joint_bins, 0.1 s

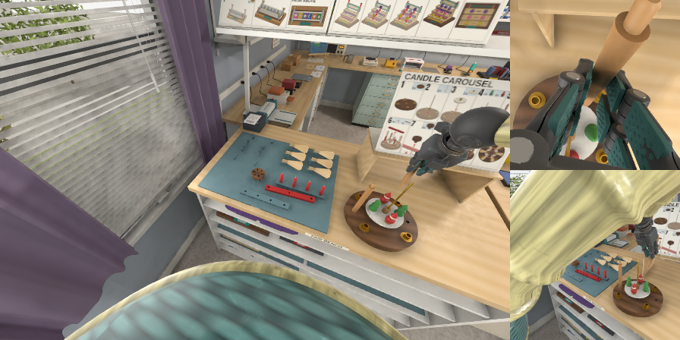R joints 148 45 27 121 -94 -50 77, 720 -311 242, 46 -9 -88, -20 -98 -1, 17. Torso joints 671. Camera 125 30 660, 64 26 -72, 38 -93 0

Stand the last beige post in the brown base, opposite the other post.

135 140 119 136 110 133 125 18 128
